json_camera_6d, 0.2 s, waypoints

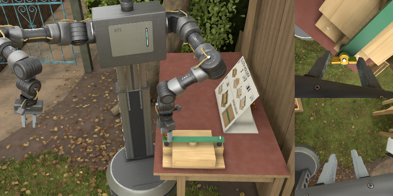R -524 116 1298, -21 82 54, -96 -6 -28, 31. L 96 192 1488, 5 80 59, 44 51 -73, 56. Base. Camera 1968, -5 -80 -59
{"right": {"position": [-0.524, 0.116, 1.298], "rotation": [0.195, 0.575, -0.794, -0.959, -0.059, -0.279], "gripper": 0.031}, "left": {"position": [0.096, 0.192, 1.488], "rotation": [0.894, -0.301, 0.330, 0.444, 0.515, -0.733], "gripper": 0.056}, "base": [0.000, 0.000, 0.000]}

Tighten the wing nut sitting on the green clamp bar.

{"right": {"position": [-0.524, 0.115, 1.298], "rotation": [0.195, 0.576, -0.794, -0.958, -0.060, -0.279], "gripper": 0.031}, "left": {"position": [0.096, 0.191, 1.488], "rotation": [0.602, -0.499, 0.623, 0.797, 0.325, -0.510], "gripper": 0.056}, "base": [0.000, 0.000, 0.000]}
